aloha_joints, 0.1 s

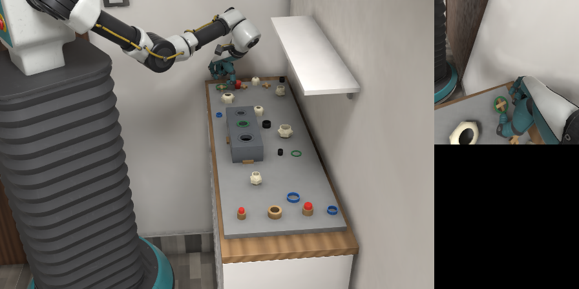R joints 43 -5 57 34 -99 -86, 545 -85 39, -1 0 -100, -9 100 0, 30, tips 16 16 107, 16 78 108, 6 44 74, -10 40 66, -22 39 59. Torso joints 440. Base. Camera -375 -1362 796, 48 69 -54, 81 -59 -3
[0.750, -0.084, 0.989, 0.591, -1.736, -1.503, 0.31, 0.016, 0.016, 0.107, 0.016, 0.078, 0.108, 0.006, 0.044, 0.074, -0.010, 0.040, 0.066, -0.022, 0.039, 0.059, 0.440, 0.000, 0.000, 0.000]

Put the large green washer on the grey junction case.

[0.750, -0.085, 0.988, 0.589, -1.732, -1.504, 0.31, 0.016, 0.016, 0.107, 0.015, 0.078, 0.107, 0.006, 0.044, 0.075, -0.010, 0.040, 0.065, -0.021, 0.039, 0.059, 0.440, 0.000, 0.000, 0.000]
